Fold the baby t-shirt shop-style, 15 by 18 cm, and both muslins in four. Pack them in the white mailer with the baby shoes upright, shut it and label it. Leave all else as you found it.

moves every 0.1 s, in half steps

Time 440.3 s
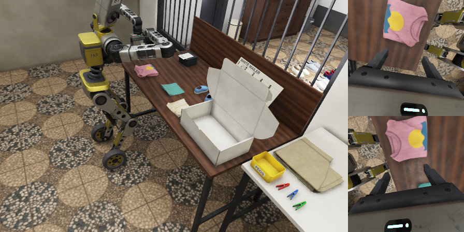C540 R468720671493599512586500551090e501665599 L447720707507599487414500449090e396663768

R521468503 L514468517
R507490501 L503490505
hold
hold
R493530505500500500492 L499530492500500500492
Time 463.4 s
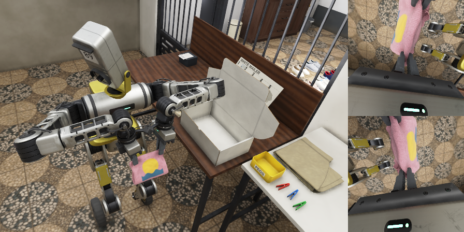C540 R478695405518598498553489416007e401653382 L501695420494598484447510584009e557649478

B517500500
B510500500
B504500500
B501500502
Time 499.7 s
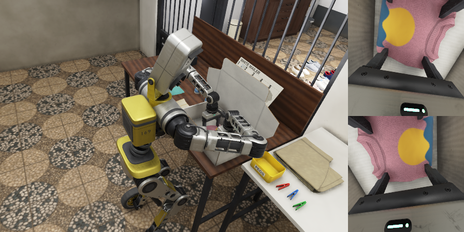C540 R592758509496599516586495551094e601686430 L578758532512599489414504449091e522681585

R506490502 L506490505e504484498
R503484500 L504484501501500498500e500484500
R500476500500500500490 L498478499500500500490e497488503
R491452495499500504490e500488500 L490452496496500505490e492476506
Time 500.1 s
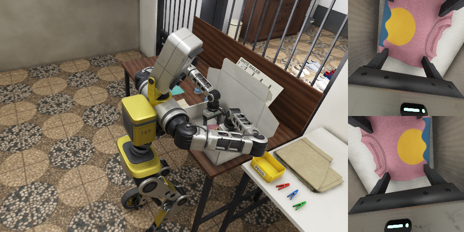C540 R592755509496599516586495551090e601684430 L578755532512599489414505449089e522679585

R482432487495500509464e502466489 L482432490495500509490
R478446483 L475446486498500506470
R475472483499500502462 L472472486499500502460
R473490482 L471488485499500502484
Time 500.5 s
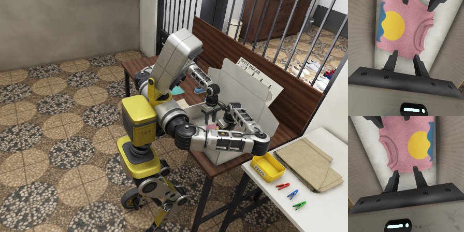C540 R587744505492599514586500551038e601678427 L573744529508599487414500449042e520673587

R475490483 L473490485
R484494488 L484494491
hold
hold
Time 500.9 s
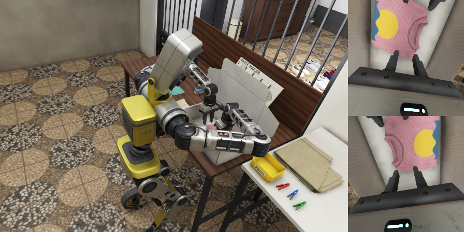C540 R584743503492599514586499551038e601678425 L569743527508599487414500449038e519672587

hold
R497520500504500493500 L498520499505500491500
R497540500509500484500 L497540497510500482500
R497546497511500481500 L497546497511500481500
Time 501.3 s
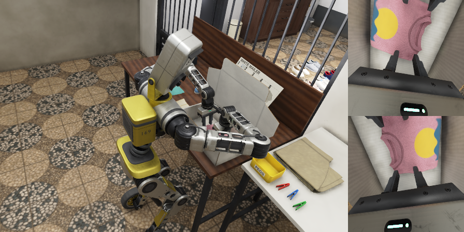C540 R584748503500598518585491551038e601680425 L569748527516598491414509449038e519673587

R497542497511500481500 L497542497510500482500
R497530500508500488500 L497532497508500488500
R500518500 L498520499
R500514500 L500514500
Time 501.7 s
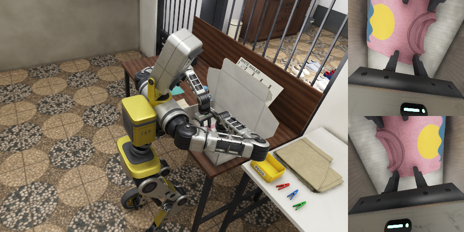C540 R583754503507597522585482550038e600683424 L569754527523597496415518450038e520676587

R500514500 L500512500
R500512500 L500512500
R501512498 L500512500500500500497
R500508500500500500497 L500508500500500500509
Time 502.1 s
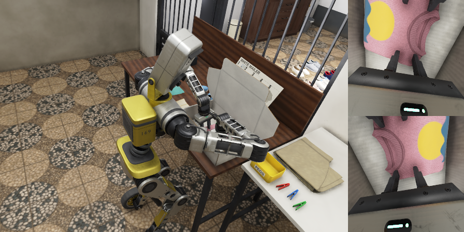C540 R583757503507597522585483550038e600685424 L569757527523597496415518450035e521678586

R500502500500500500508
R500500500
R500500500500500500495 L499500502500500500495
hold
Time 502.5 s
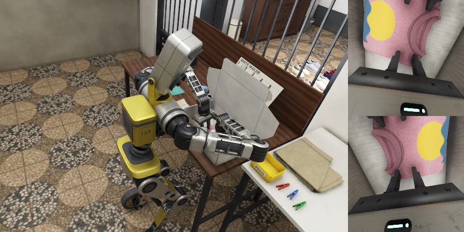C540 R583757503507597522585482550031e600685424 L569757527523597496415518450032e521678586

L500502500
hold
hold
R500500500500500500495 L500500500499500502494
hold
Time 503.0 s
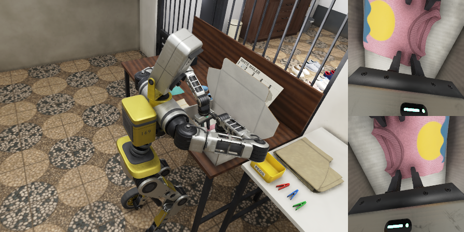C540 R583757503507597522585482550026e600685424 L569757527522597495415517450026e521678587

hold
hold
R500502500500500500494 L500500500500500500495
hold
L500502500
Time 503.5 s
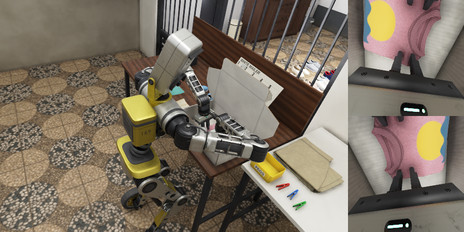C540 R583757503507597522585482550020e600685424 L569757527522597495415517450021e520678587

hold
hold
R500500500500500500495 L500500500500500500494
hold
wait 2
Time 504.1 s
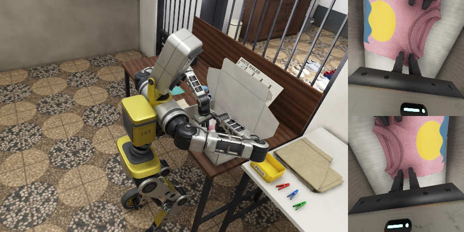C540 R583757503507597522585482550015e600685424 L569757527523597495415517450015e520678587

R500500500500500500495 L500502500500500500495
hold
hold
hold
R500500500500500500497 L500500500500500500497
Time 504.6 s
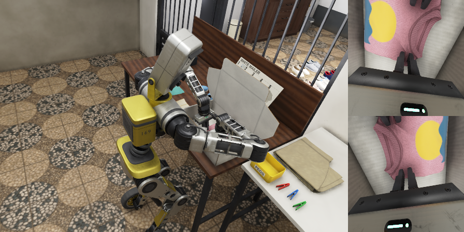C540 R583757503507597522585482550010e600685424 L569757527523597495415517450011e520679587

hold
hold
hold
R500502500500500500495
hold
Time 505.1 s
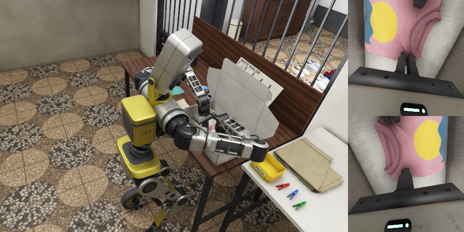C540 R583757503507597522585482550000e600685424 L569757527523597495415517450007e520678587

hold
hold
L500502500
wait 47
R500498500499500502500 L500500500
R500492500497500503500 L500494500499500504500
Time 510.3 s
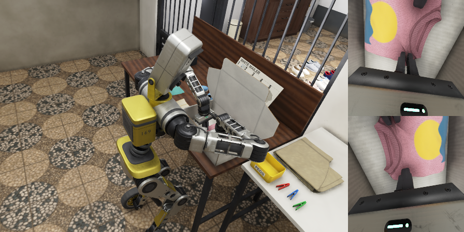C540 R583757503507597522585483550000e600685424 L569757527523597495415517450007e520679587

R500486500496500507500e500496500 L500486500496500507500e500484500
R500482500495500509500e502484501 L500482500496500507500
R500482500496500507500 L500482500496500507500
R499482502496500507500 L498482499495500509500
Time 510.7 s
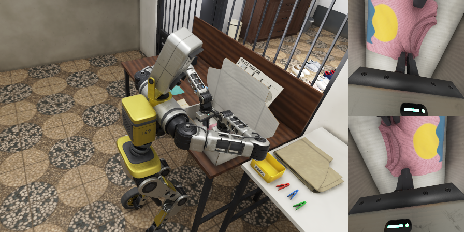C540 R583753503501598519585490551000e600682425 L569753527517598492415510449007e520676587

R498484499496500507500 L500482500495500509500
R500488500496500505500
R500496500 L500496500
hold
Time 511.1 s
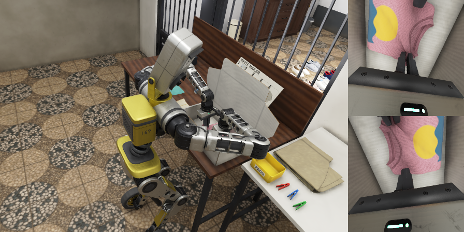C540 R583751503498599517586493551000e601681425 L569751527514599490414507449007e520675587

hold
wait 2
R498502499501500498513
R498504499504500495525
R498506499504500495500
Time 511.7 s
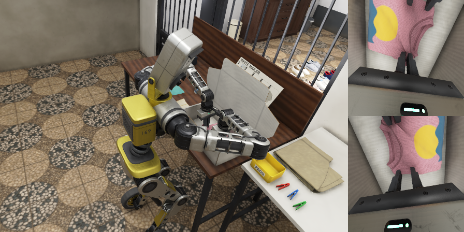C540 R583752503500598518586491551025e601682425 L569751527514599490414507449007e520675587

R497506497502500494513
R497504497502500494500
R498504499504500495500
R498510499
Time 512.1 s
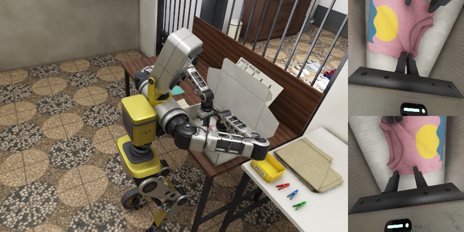C540 R582753502503598520585487551038e600682424 L569751527514599490414507449007e520675587

R500514500
R500516500
R500516500
R500516500
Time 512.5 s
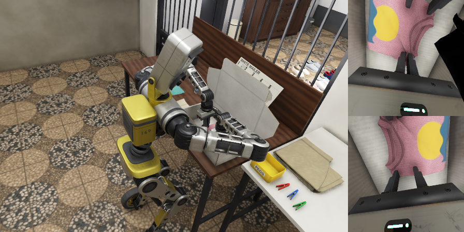C540 R582756502503598521585486551038e600684424 L569751527514599490414507449007e520675587

R500516500
hold
R500504500
R500502500500500500494
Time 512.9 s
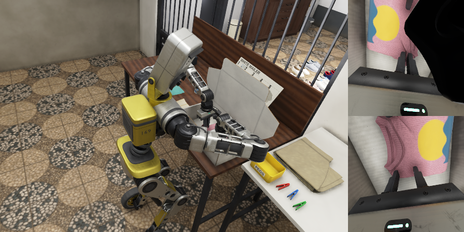C540 R582758502503598521585486551038e600685424 L569751527514599490414507449007e520675587

hold
hold
hold
R500500500500500500495
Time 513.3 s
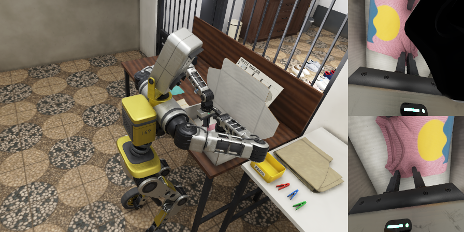C540 R582758502503598521585486551027e600685424 L569751527514599490414507449007e520675587

hold
R500500500500500500494
hold
R500502500500500500494
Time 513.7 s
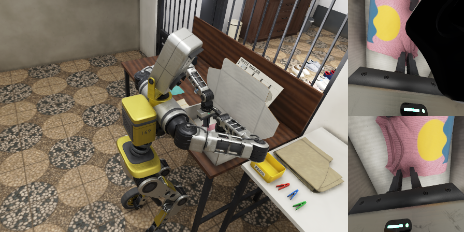C540 R582758502503598521585486551015e600685424 L569751527514599490414507449007e520675587

hold
hold
R500500500500500500495
hold
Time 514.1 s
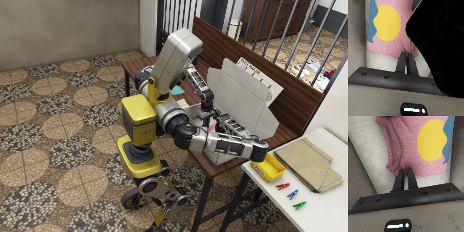C540 R582758502504598521585486551011e600685424 L569751527514599490414507449007e520675587

R502500501500500500497
hold
R500500500
R500500500500500500495
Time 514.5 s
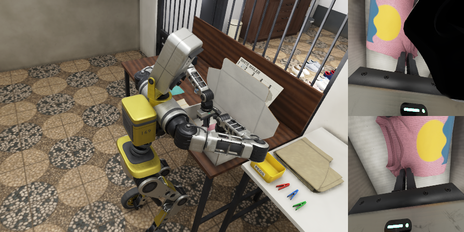C540 R582758502503598521585486551002e600685424 L569751527514599490414507449007e520675587

hold
hold
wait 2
R500492500499500502500
R500484500497500503500
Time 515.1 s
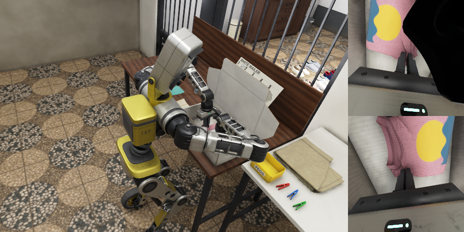C540 R582758502503598520585487551002e600685424 L569751527514599490414507449007e520675587

R500478500496500505500
R500478500496500505500
R500480500498500506500
R500482500498500506500
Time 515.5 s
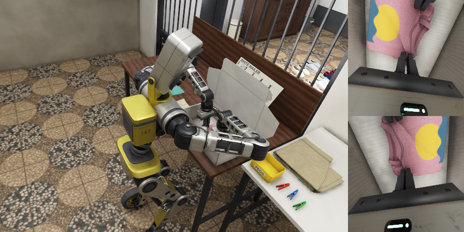C540 R582753502499598518586491551002e600683424 L569751527514599490414507449007e520675587

R500488500
hold
hold
hold
R498500499499498502500 L498500499
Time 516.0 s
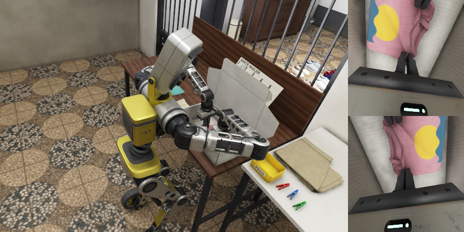C540 R582751502498598517586493551002e601682424 L569751527514599490414507449007e520675587

R495496496496500505500e502488501 L494496495496500505500
R490492494495500509500 L488492492494500510500
R487492494492500512500 L487490494492500512500
R488492492492500512500 L488492492492500512500
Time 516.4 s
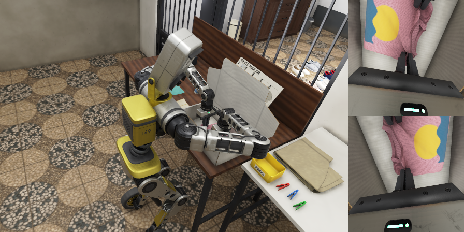C540 R580750501492599513586500551002e601680425 L567750525508599486414500449007e520675587

R488500492492500512500 L488502492494500510500
R488508492494500510500 L487510491494500510500
R485514493494500510500 L485514493494500510500
R485514493495500509500 L485512493495500509500
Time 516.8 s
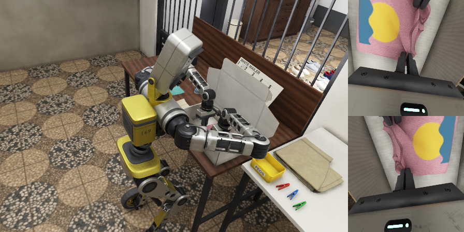C540 R577751499484598508585509551002e601682426 L564751523500598481414490449007e520677587

R493508496498500506500 L491508495498500506500
R498502499
hold
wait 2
R501508498 L500508500
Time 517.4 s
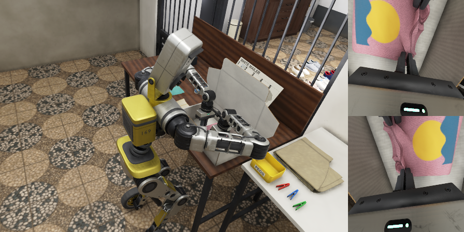C540 R576752499482598507585512551002e601683426 L563752523497598480415488449007e520678587

R500518500 L500516500
R502522501 L500520500
R502518501500500500510 L498518499500500500503
R500510500500500500507 L497512497
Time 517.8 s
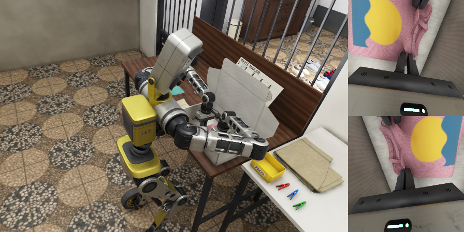C540 R577756499482598507585512551005e601685426 L562756523498598480415488449009e520680587

R497504500500500500513 L497506500500500500508
R496502499 L497502500
R497500497500500500516 L497500497500500500509
R497500497 L497500497
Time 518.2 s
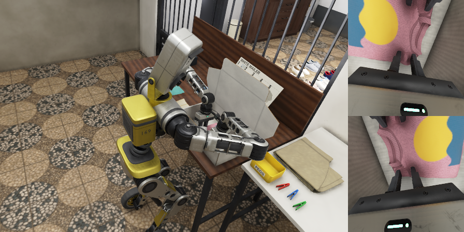C540 R576757499482598507585512551026e600685426 L562757522498598480415488449026e520681587

R498498499500500500504 L498498499500500500504
R500488500501500498500 L500488500501500498500
R504474501503500497504 L503474503503500497504
R506468502501500496500e500492497 L505468504503500497500e497474503
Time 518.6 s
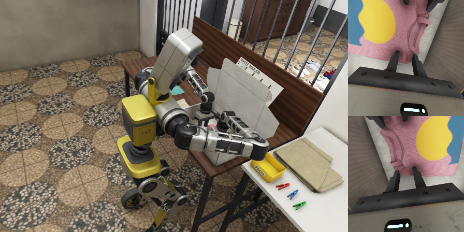C540 R576755499483598508585511551034e600684425 L562755522498598481415489449034e520679587

R505470504501500496519e501480498 L506470502502500494519
R511482509505500491500 L513482506506500490500
R519492514510500485519 L522492511507500485519
R524496515510500482500 L525496514509500484500
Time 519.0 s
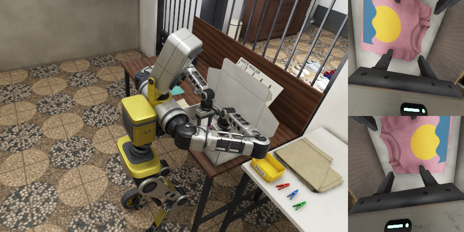C540 R579750501490599512586502551072e601681425 L565750524506599485414498449072e520675587

R522498514509500484500 L524498512509500484500
R513510509506500490500 L513510506506500490500
R505524504 L504524501
R500532500 L502532501
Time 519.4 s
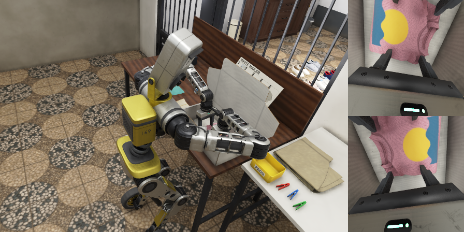C540 R582751502498599517586493551072e601681425 L568751526514599490414507449072e520675587

R500530500 L500530500
R500524500 L500524500
R500518500 L500518500e505506497
R498516499 L500516500e505504497
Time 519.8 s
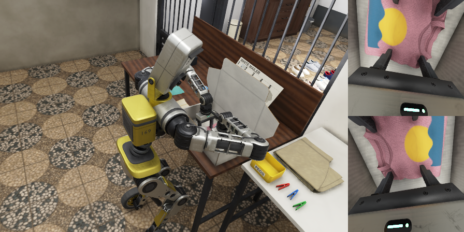C540 R582757503498599517586493551072e600684426 L568757526514599490414507449072e521678586

R498514499 L500514500e503504500
R500510500 L499510502
R501508498500500500505 L497508500500500500504
R498508499
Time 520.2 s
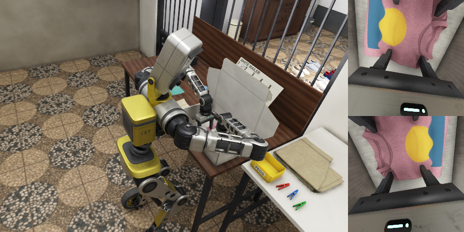C540 R582758503498598517586493551075e600685426 L568758526514598490414507449074e521678586

R495508496499500502506 L494508498500500503508
R494508495
R494508495499500502505 L494508498500500500505
R494508495 L491508498
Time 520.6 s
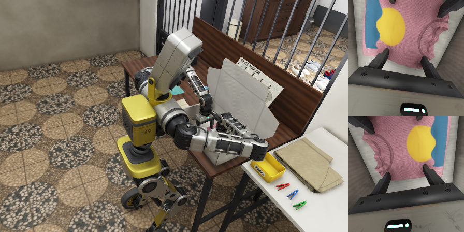C540 R581758502497598517586493551085e600685426 L568758525514599490414507449086e521678586

R494508495499500502505 L491508498499498502505
R494508495 L491508498
R494506495500500500505 L493508496502500501505
R492506493 L491508495
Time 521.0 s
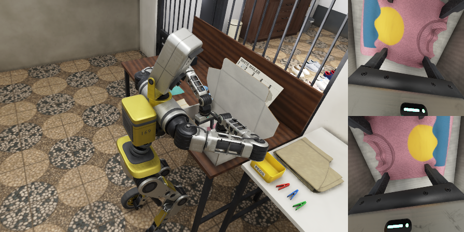C540 R580758502497598517586493551094e600685425 L567758525514599490415506449094e521679586

R494508495499500502505 L490508496500500503505
R494508495 L491508498
R493506496497500500505 L491508498500500500505
R492506493 L490508496
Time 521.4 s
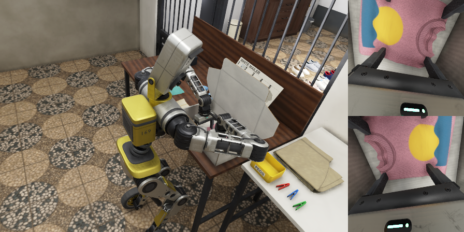C540 R579758501497599516586494551103e600685425 L566758524513599490414506449103e521679586

R494506495499500502500 L491508498
R495506496 L494508498500500503500
hold
hold
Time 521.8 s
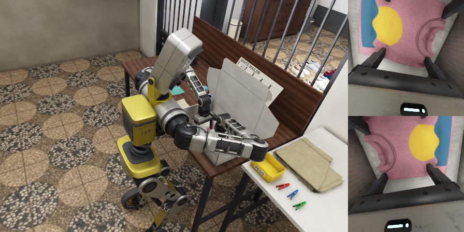C540 R579758501497599516586494551103e600685425 L565758524513599490414505449103e521679586

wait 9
L496506499
R497502497 L496502499
R497498497 L497498500
R498494499 L499496502
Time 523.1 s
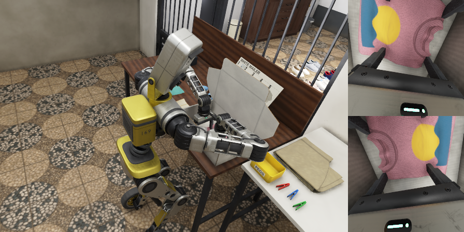C540 R579758500497599516586495551104e600685425 L565758524512599490414505449104e521679586

R500492500 L500492500
R500490500 L500490500
R500490500 L500490500
R502490501 L500490500
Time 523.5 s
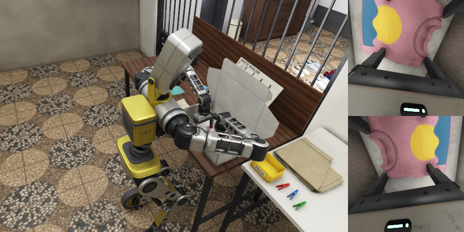C540 R578756500496599516586495551104e600684425 L565756524512599489414505449104e521678586

R502488501e502484501 L502488501
R503480500e500482503 L502478501
R502468501499500502500 L502468501499500502500
R503462500 L502464501
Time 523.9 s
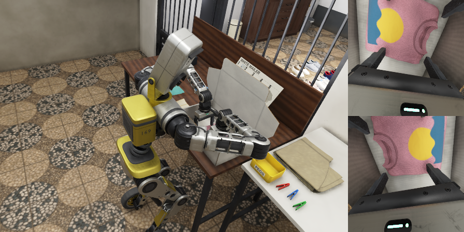C540 R579750501496599515586496551104e601681425 L565750524512599489414504449104e520675587

R503460500499500502497 L500462503499500502497
R500444500 L496444510499500502500
R500428500499500502496 L491426516497500503497e474460515
R500420500497500503500 L489418519e470454514
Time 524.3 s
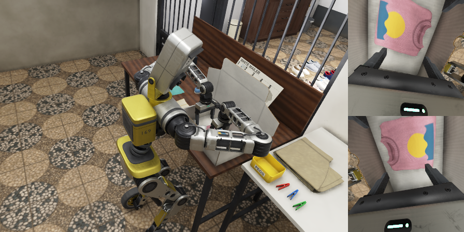C540 R579737501495599515586497551097e600675423 L564737527510599488414502448098e516669589

R500418500499500504497 L489418519500500503496e471460512
R500418500 L489420519e470462511
R500418500499500502496 L489420519499500502497
R500420500 L489420519497500503500
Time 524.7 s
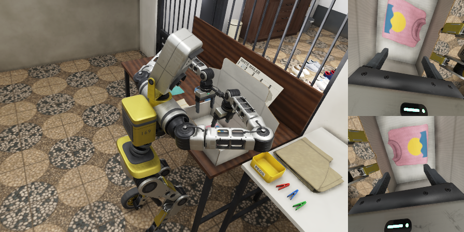C540 R579719501493599514586499551090e599667422 L561719531509599487414501448091e509660592

R499424502499500502500e493462505 L490424518
R500454500499500502500 L494454510
R500486500 L499484504
L502500501
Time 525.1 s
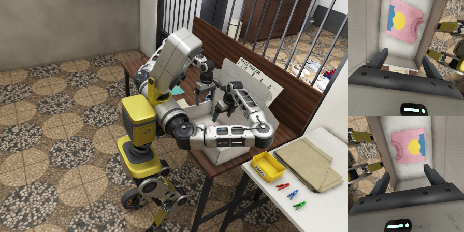C540 R579710501492599513586500551090e598662423 L560710533508599486414500448091e506656592

hold
hold
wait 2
R501502498
hold
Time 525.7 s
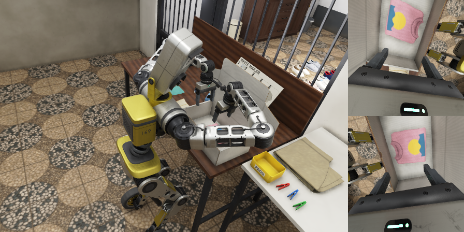C540 R579710501492599513586500551090e599662423 L560710533508599487414500448091e506656592

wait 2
B500500502
B499500506
B497500512
B495500520
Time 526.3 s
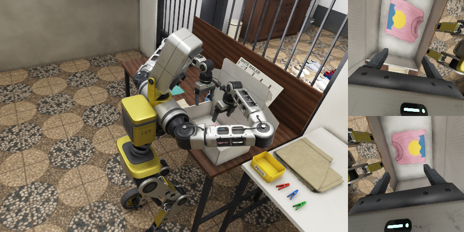C540 R578711502492599513585500553090e599662425 L558710534508599487415500447091e503656592

R499500502 B494500527
L499500502 B493500533
B491500539
B490499545
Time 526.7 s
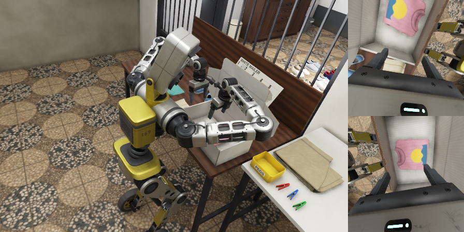C540 R573711509491599512579500561090e601662434 L550710539510599488421500439091e488657592

B489499551
B488499556
R499500502 B486500561
B485499565
